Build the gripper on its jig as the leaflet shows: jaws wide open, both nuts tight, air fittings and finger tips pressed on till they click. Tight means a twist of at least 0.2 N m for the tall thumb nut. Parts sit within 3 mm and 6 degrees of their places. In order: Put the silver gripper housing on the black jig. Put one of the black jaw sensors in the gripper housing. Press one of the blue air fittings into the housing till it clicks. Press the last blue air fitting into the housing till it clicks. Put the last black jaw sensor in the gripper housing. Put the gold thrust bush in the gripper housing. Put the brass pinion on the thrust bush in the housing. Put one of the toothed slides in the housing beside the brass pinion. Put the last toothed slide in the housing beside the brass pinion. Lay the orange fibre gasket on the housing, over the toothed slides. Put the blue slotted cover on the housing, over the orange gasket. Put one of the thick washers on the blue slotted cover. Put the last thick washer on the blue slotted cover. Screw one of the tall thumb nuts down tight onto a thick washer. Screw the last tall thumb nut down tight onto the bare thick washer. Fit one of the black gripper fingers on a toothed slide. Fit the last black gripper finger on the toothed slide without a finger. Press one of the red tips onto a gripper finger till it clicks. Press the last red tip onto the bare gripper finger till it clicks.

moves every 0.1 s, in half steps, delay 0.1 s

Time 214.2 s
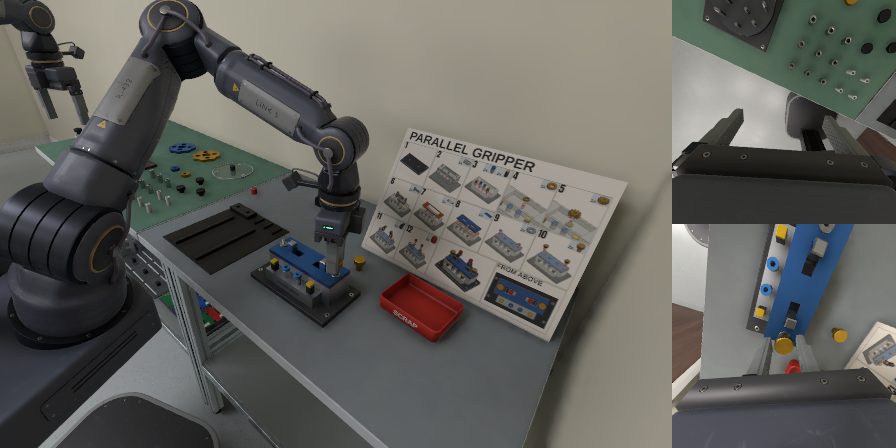C532 R504601375499600500529500596033e439512405 L329568477500600500593500464110e298488409

R498500499500476500500
R498500499500430500500
R500500498500396500500
R500500498500384500500
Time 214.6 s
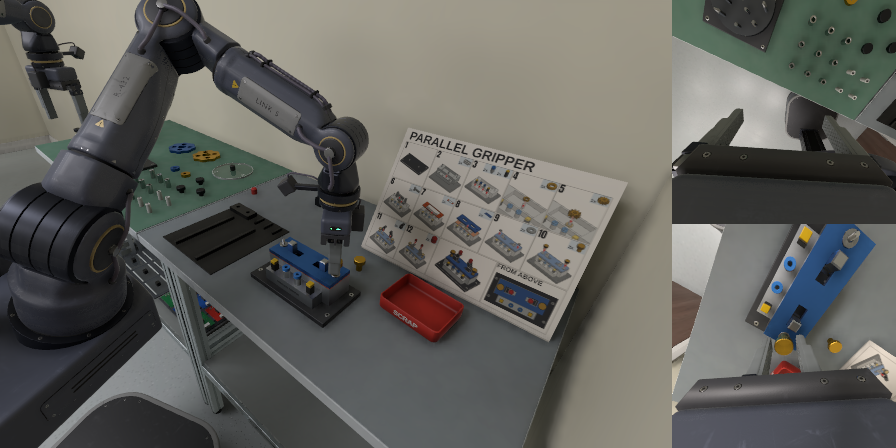C532 R504601375499600500496500600033e439510403 L329568478500600500593500464110e298488409

R500498498502384500500
R498498499502384500500
R498498499502384500500e508466449
R500498498500382500500
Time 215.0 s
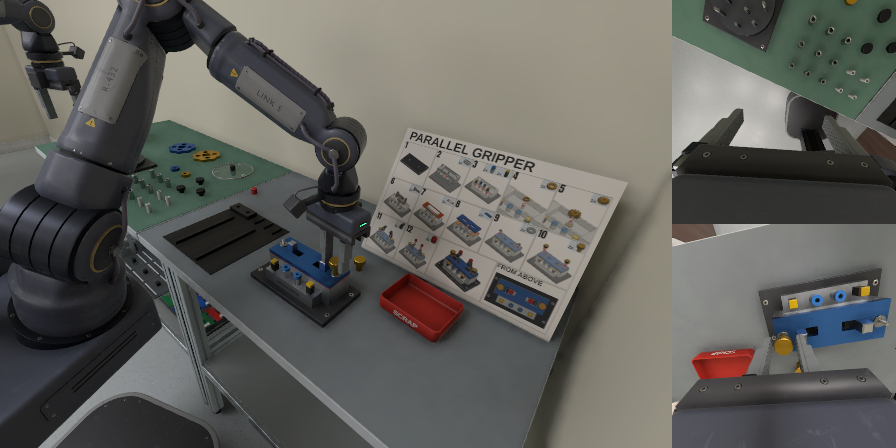C532 R504601375499600500423499563033e440501391 L329568477500600500593500464110e298488409

R500498498500384500500
R500500498502384500500
R500500498502386500500
R500498498500386500500
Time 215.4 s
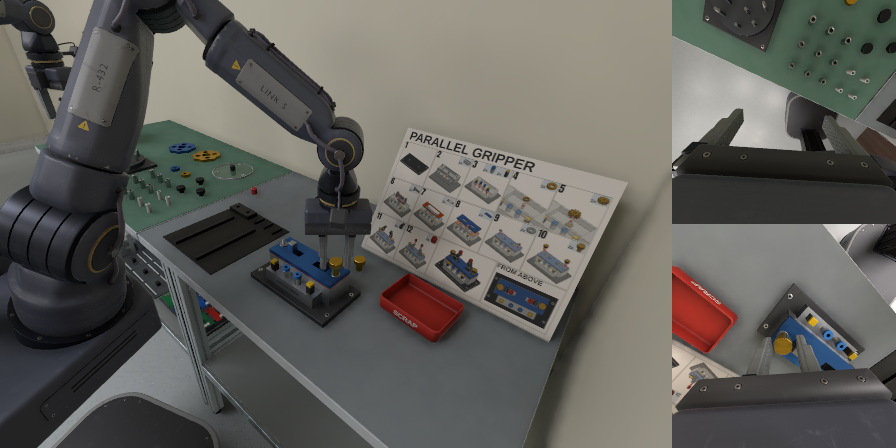C532 R504601375500600500401500484033e443494379 L329568477500600500593500464110e298488409

R498498499500384500500
R498498499502382500500
R500498498502386501500
R500498498500386500500
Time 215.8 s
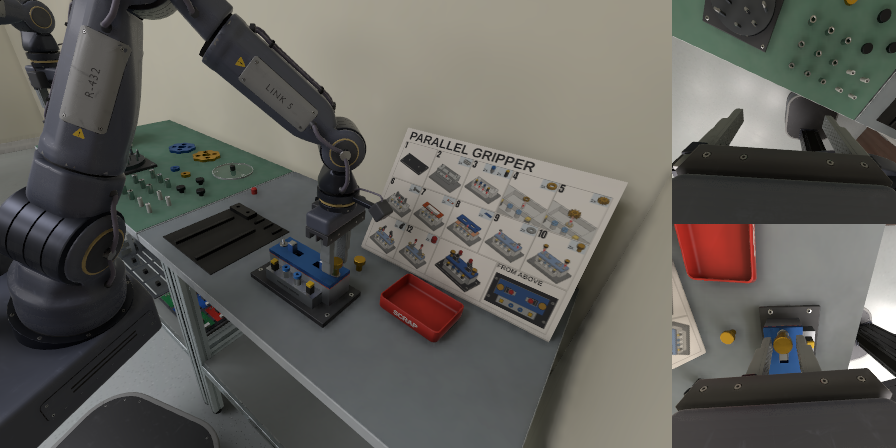C532 R504601375500600500448500415033e445491367 L329568477500600500593500464110e298488409

R500498498500386500500
R498498499500386500500
R498498499500386500500
R498498499502384500500
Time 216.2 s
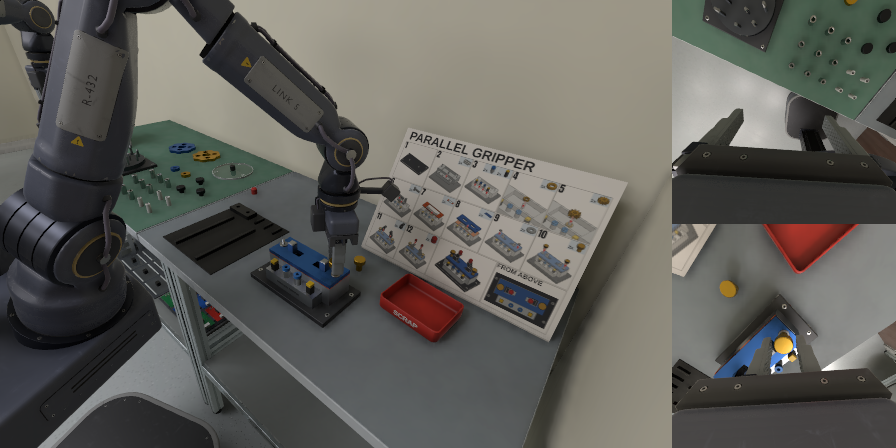C532 R504601375500600500529500404033e448490360 L329568477500600500593500464110e298488409

R500500498502386500500
R500500498500384500500
R498498499500382500500
R498498499500384500500
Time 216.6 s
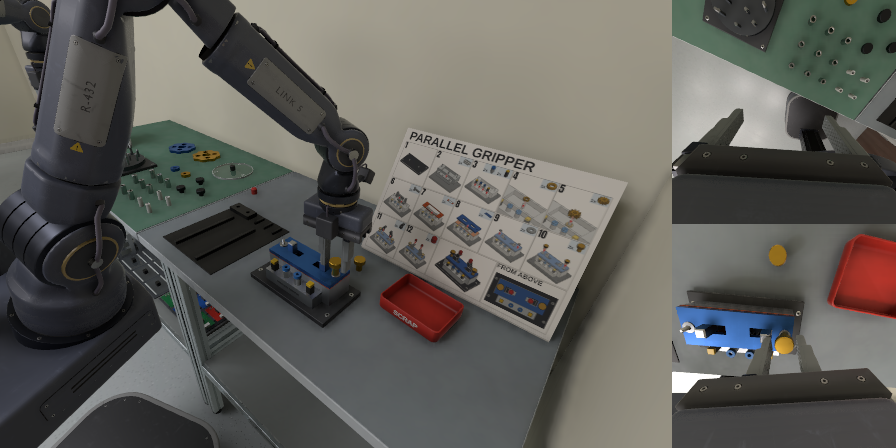C532 R504601375500600500591500458033e449490354 L329568477500600500593500464110e298488409

R500498498500384500500
R500498500500386500500
R500498498502384500500
R498500499502386500500
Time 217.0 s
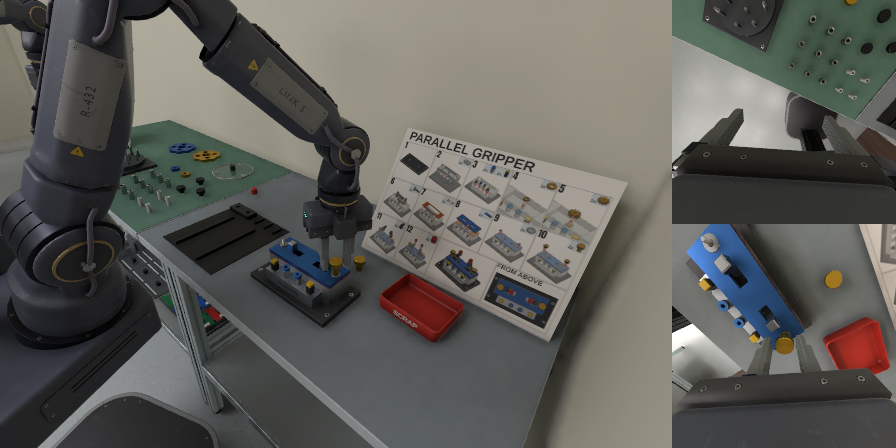C532 R504601375500600500591500541033e451491351 L329568477500600500593500464110e298488409

R498500499500384500500
R498498500500384500500
R500498498500408500467
R500498498500456500500
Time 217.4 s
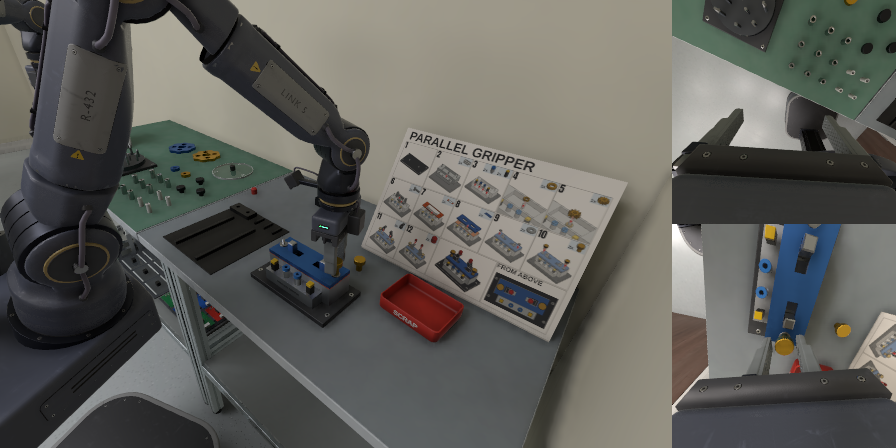C532 R504601375500600500531500595033e451491348 L329568477500600500593500464110e298488409

hold
hold
hold
hold
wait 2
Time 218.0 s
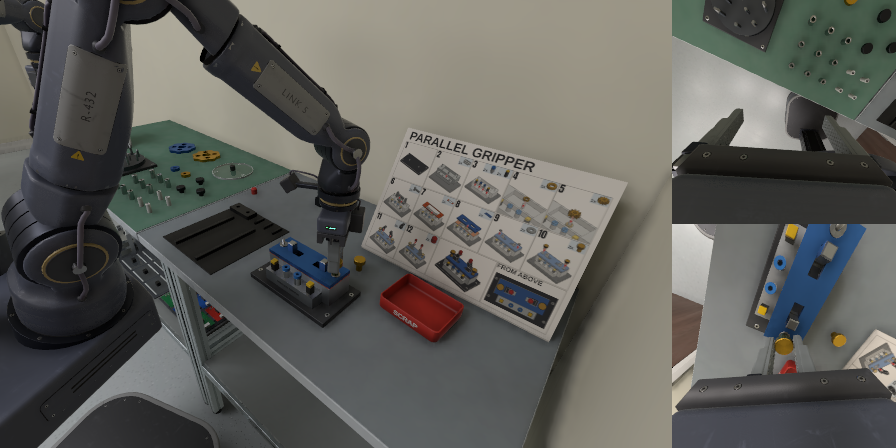C532 R504601375500600500520501598025e452491348 L329568477500600500593500464110e298488409

R498498499500546500500e497498511
R498498499500592500500
R498498499500612500500
R498498499500614500500
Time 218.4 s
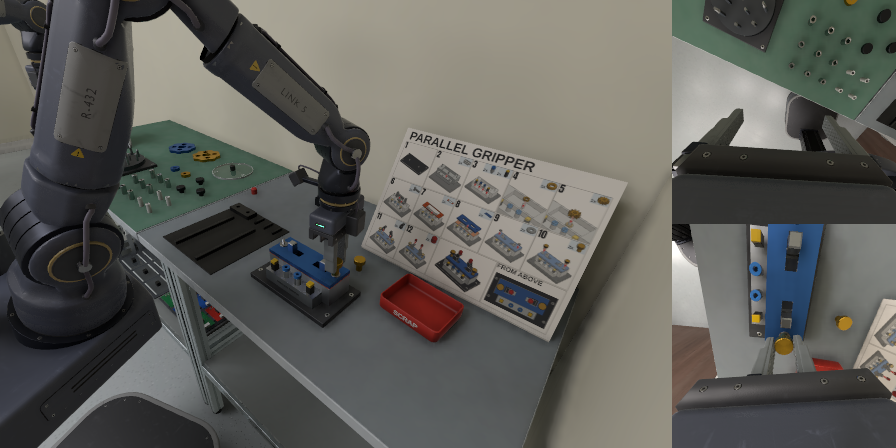C532 R504601375499600500559501581025e451491350 L329568477500600500593500464110e298488409

R497498497500614500500
R497498497500614500500
R497498497498616500500
R497498497498616500500
